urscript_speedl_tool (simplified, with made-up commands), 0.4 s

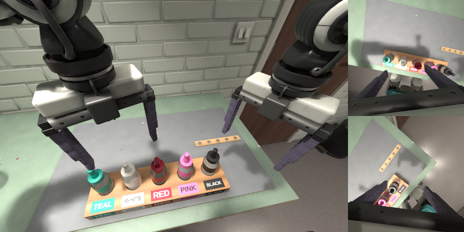R 193 287 196, 0 100 0, 65 0 -76, 128. L -110 254 166, 0 100 0, 86 0 50, 128. Base. Camera 490, 0 69 72, 100 0 0

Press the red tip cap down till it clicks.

right: speedl(in_tool([-0.001, 0.000, -0.001, 0.00, 0.00, 0.00]), a=5)
right: rq_move(0)
left: speedl(in_tool([0.005, -0.010, -0.006, -0.01, 0.00, 0.00]), a=5)
left: rq_move(0)
set_base([0.000, 0.000, 0.000])
